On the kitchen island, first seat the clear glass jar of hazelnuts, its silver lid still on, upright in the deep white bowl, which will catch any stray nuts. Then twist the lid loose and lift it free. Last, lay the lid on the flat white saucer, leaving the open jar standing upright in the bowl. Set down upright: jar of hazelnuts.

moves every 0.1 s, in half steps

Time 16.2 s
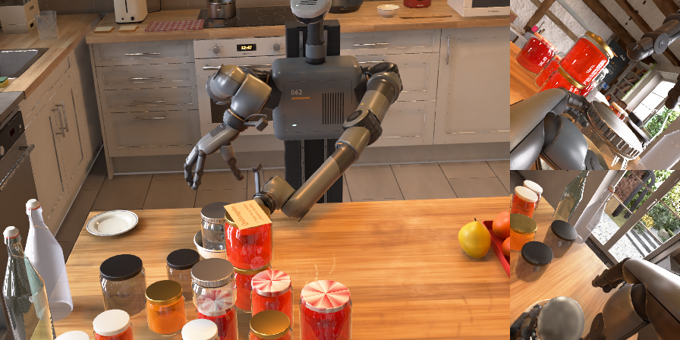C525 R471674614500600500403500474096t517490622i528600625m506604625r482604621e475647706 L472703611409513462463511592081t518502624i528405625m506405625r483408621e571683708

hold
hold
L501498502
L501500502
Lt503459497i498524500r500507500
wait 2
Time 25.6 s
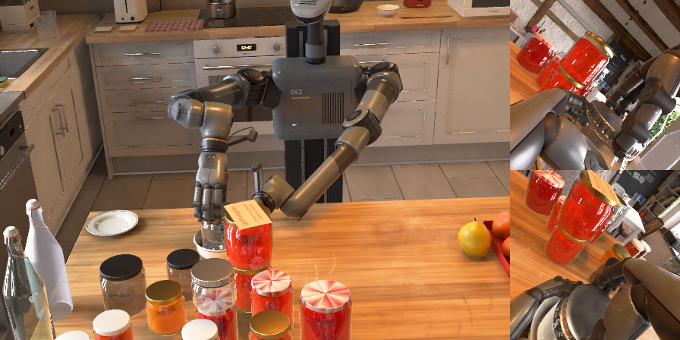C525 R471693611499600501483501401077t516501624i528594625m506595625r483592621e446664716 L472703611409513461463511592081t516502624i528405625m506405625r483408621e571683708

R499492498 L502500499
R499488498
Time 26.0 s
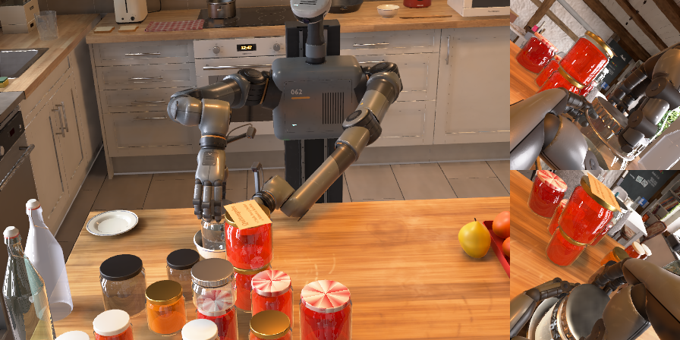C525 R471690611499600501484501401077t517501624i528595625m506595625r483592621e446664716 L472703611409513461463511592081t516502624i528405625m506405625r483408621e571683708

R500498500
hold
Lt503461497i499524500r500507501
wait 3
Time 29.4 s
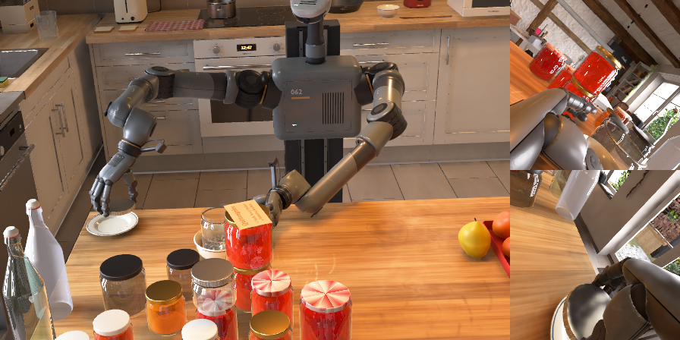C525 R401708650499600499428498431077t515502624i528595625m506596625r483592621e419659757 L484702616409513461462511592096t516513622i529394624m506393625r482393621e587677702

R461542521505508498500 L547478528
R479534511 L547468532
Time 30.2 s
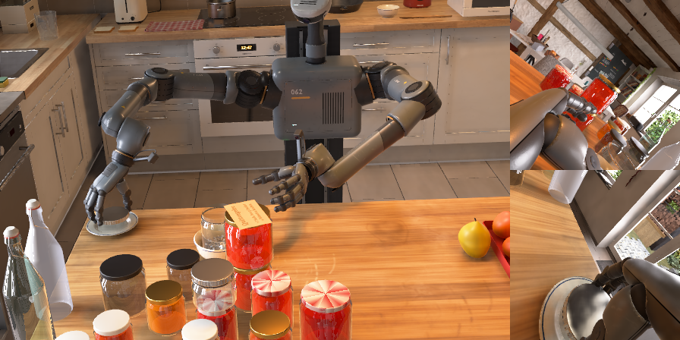C525 R397715652500600501426500433077t516502624i528595625m506596625r483592621e419660758 L501689628409513461462511592096t516513622i529394624m506393625r482393621e611662703

L503496503
hold
hold
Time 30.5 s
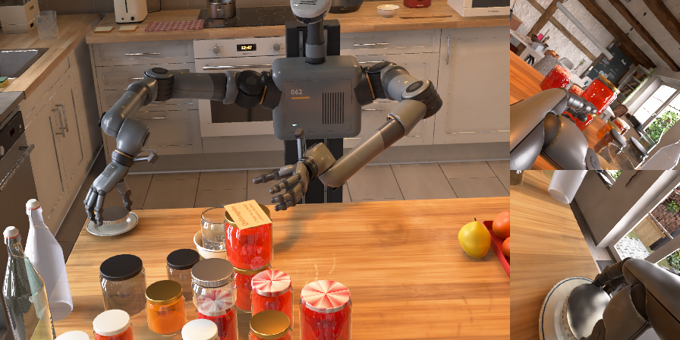C525 R396715652500600501426500433077t516502624i528595625m506596625r483592621e419660758 L501689628409513461462511592096t516513622i529394624m506393625r482393621e611661703

hold
L501500502
R500502500
R500506500t505537496m499488499
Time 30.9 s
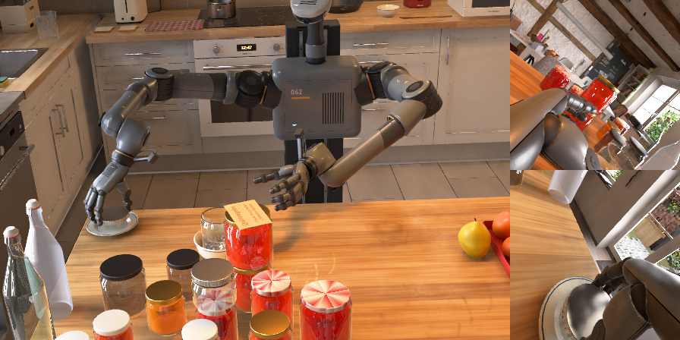C525 R396715652500600501426500433077t516502624i528595625m506596625r483592621e419660758 L501689629409513461462511592096t516513622i529394624m506393625r482393621e611662703

R500508500
R498508501
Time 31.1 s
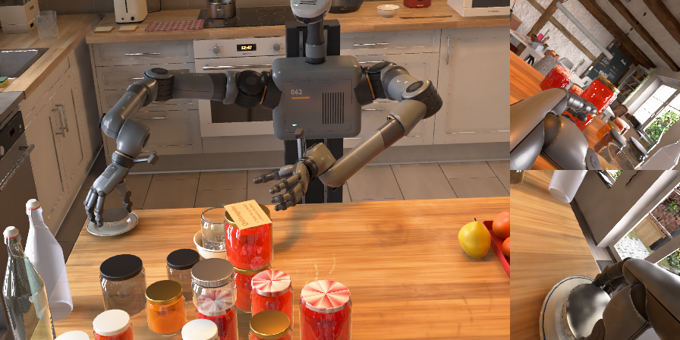C525 R396716652500600501426500433077t517502624i528595625m506596625r483592621e419660757 L501689629409513461462511592096t516513622i529394624m506393625r482393621e611662703

R498508501
R501510502
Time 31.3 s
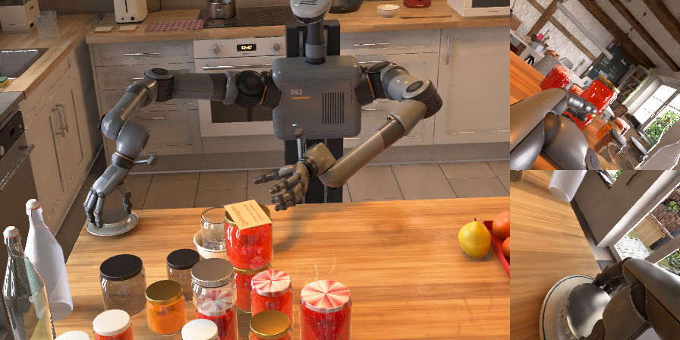C525 R396717652500600501426500433077t517502624i528595625m506596625r483592621e419660757 L501689629409513461462511592096t516513622i529394624m506393625r482393621e611662703

R501510502
R500508500
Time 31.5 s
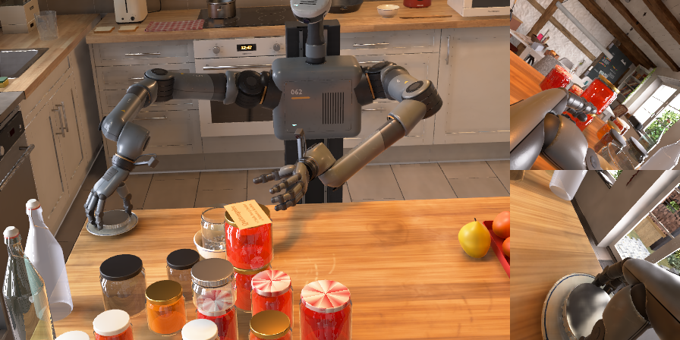C525 R396718653500600501426500433077t517502624i528595625m506596625r483592621e418661758 L501689629409513461462511592096t516513622i529394624m506393625r482393621e611662703

R500508500
R500508500
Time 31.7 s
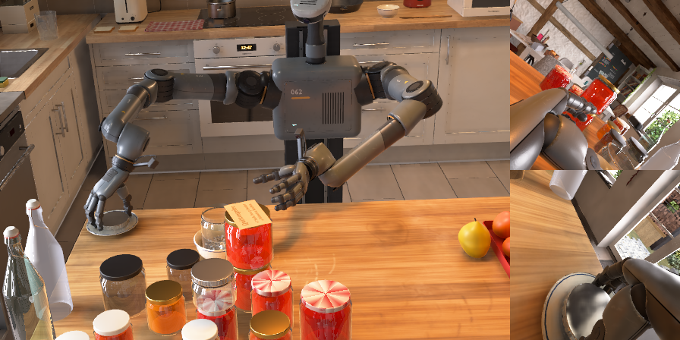C525 R396719652500600501426500433077t517502624i528595625m506596625r483592621e418661757 L501689629409513461462511592096t516513622i529394624m506393625r482393621e611661703

R500500500
hold
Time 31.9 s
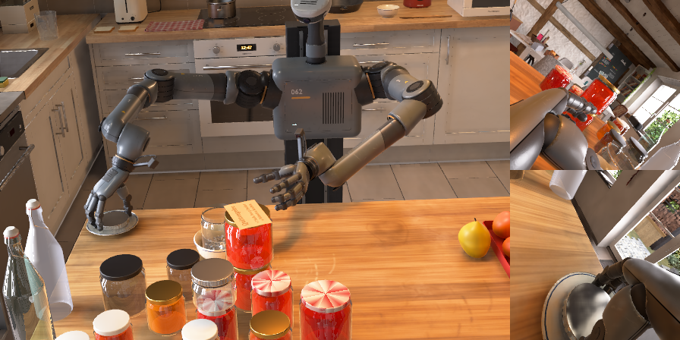C525 R396719653500600501426501433077t517502624i528595625m506596625r483592621e418661757 L501689629409513461462511592096t516513622i529394624m506393625r482393621e611661703

hold
hold
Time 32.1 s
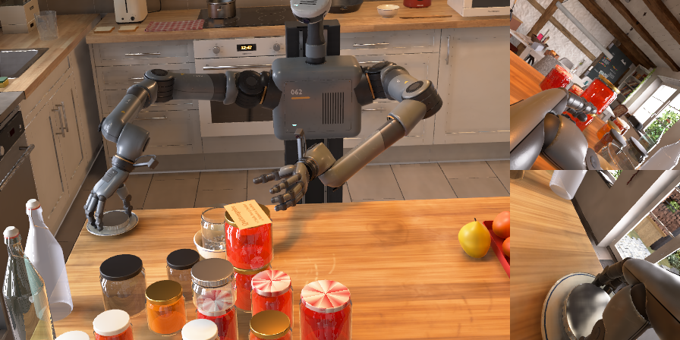C525 R396719652500600501426501433077t518502624i528595625m506596625r483592621e418661757 L501689629409513461462511592096t516513622i529394624m506393625r482393621e611662703

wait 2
Rt502530499i498480501m500490500
Rt501511501i499492501m500496500
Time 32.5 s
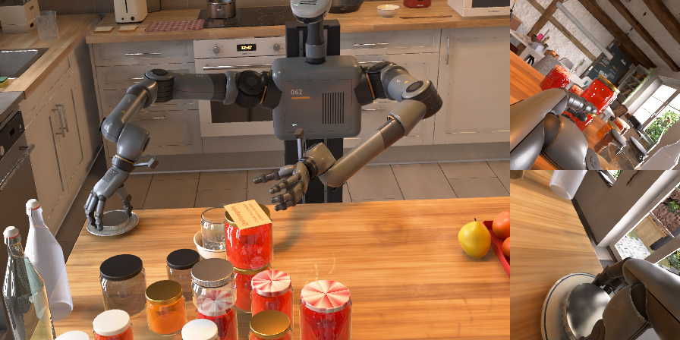C525 R396719652500600501426501433077t517502624i528595625m506596625r483592621e418661757 L501689629409513461462511592096t516513622i529394624m506393625r482393621e611662703

R501498502t500499500i500501500m500501500
Rt500499500r500502500
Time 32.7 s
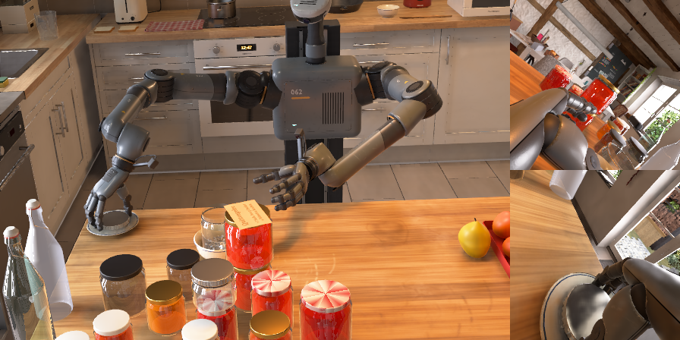C525 R396719652500600501426501433079t517500624i528596625m506597625r483592621e418661757 L501689629409513461462511592096t516513622i529394624m506393625r482393621e611662703

Rt500499500i500502500m500502500r500503500
R500500500t500499500i500502500m500502500r500503500
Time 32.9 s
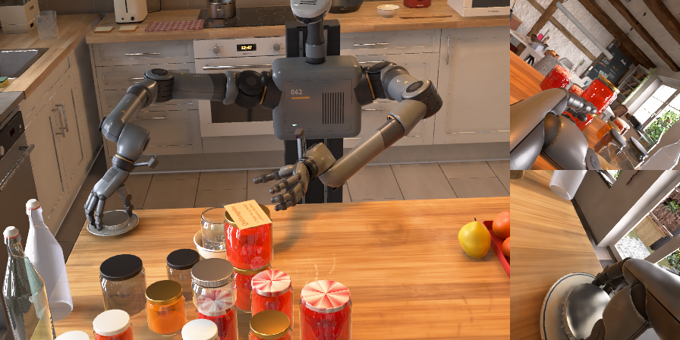C525 R396719653500600501426500433082t517499624i528598625m506598625r483594621e418661758 L501689629409513461462511592096t516513622i529394624m506393625r482393621e611662703

Rt500495500i500501501m500505500r499506500
Rt500488498i501507499m500508500r499511500
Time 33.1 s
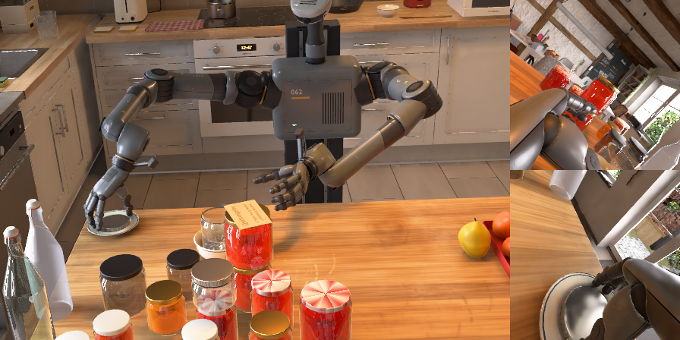C525 R396719653500600501426500433087t517497624i528600625m506601625r483597621e418661758 L501689629409513461462511592096t516513622i529394624m506393625r482393621e611662703

Rt500486496r499510500
Rt500488496r499507500
